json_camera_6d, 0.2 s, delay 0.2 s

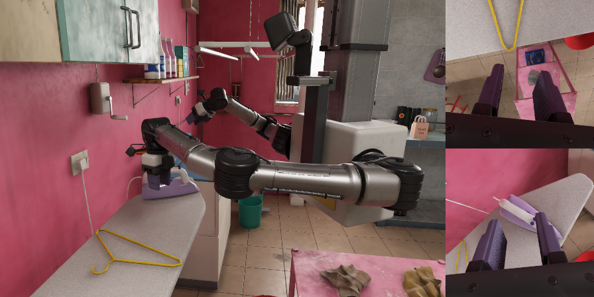R -140 -130 1425, -71 52 48, 58 4 81, 38. L -201 110 972, -1 96 26, 50 -22 84, 38. Base. Camera 683, 1 -97 -26
{"right": {"position": [-0.140, -0.130, 1.425], "rotation": [-0.403, -0.855, 0.326, 0.581, 0.036, 0.813], "gripper": 0.038}, "left": {"position": [-0.201, 0.110, 0.972], "rotation": [-0.866, -0.139, 0.481, 0.501, -0.224, 0.836], "gripper": 0.038}, "base": [0.000, 0.000, 0.000]}

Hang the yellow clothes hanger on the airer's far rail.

{"right": {"position": [-0.140, -0.091, 1.435], "rotation": [-0.402, -0.855, 0.326, 0.581, 0.037, 0.813], "gripper": 0.038}, "left": {"position": [-0.201, 0.149, 0.983], "rotation": [-0.866, -0.138, 0.481, 0.501, -0.224, 0.836], "gripper": 0.038}, "base": [0.000, 0.000, 0.000]}
